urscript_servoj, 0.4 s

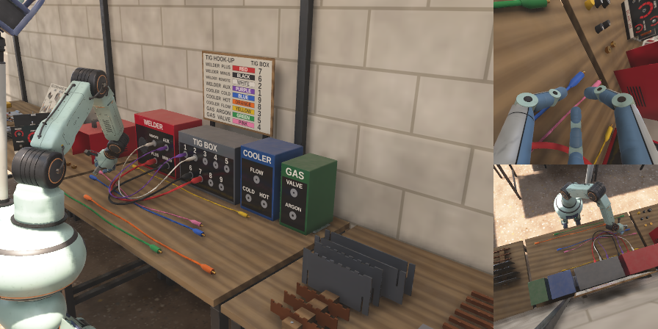R joints -32 42 102 -92 -36 102, 402 461 70, -1 74 -67, 87 34 36, 32, tips 0 -24 146, 20 12 146, -21 12 146. Torso joints 276. Base. Camera -529 -1393 782, 68 66 -33, 70 -71 1
servoj([-0.5615, 0.7358, 1.7732, -1.5996, -0.6284, 1.7859])
rq_move(198)
set_thumb([0.000, -0.024, 0.146])
set_index([0.020, 0.012, 0.146])
set_middle([-0.021, 0.012, 0.146])
set_torso([0.276])
set_base([0.000, 0.000, 0.0000])

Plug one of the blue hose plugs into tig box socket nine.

servoj([-0.6005, 0.7795, 1.7100, -1.5952, -0.6051, 1.8203])
rq_move(197)
set_middle([-0.020, 0.012, 0.146])
set_base([0.000, 0.000, -0.0001])
